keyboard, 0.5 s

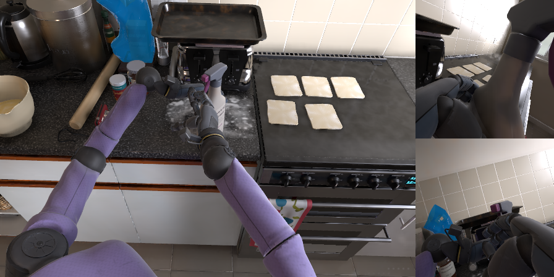R -43 523 547, -68 43 59, 51 -30 81, 83, tips 17 -11 104, 26 92 107, 7 92 107. L 26 604 648, 63 54 -56, -66 0 -75, 83, tips 18 14 103, 26 -90 106, 7 -91 106. Camera 747, 2 75 66, 100 -2 0

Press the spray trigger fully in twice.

R> d26 f14 w28 middle 0 1 0 L> f1 s4 i1 l1 x9
